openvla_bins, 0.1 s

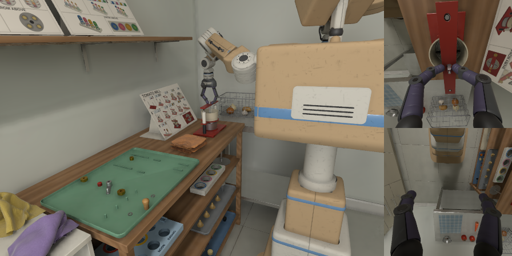R 565 -184 1024, 5 94 32, -88 -11 46, 126, tips 0 -74 146, 0 74 147. L 109 -156 1452, 8 90 42, -88 -13 45, 14, tips 0 16 144, 0 -14 145. Base. Camera 518, -5 -94 -33

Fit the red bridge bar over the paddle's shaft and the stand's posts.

128 128 128 128 128 128 255 128 128 128 128 128 128 128 130 128 128 128 128 0 128 128 128 128 128 128 128 128 128
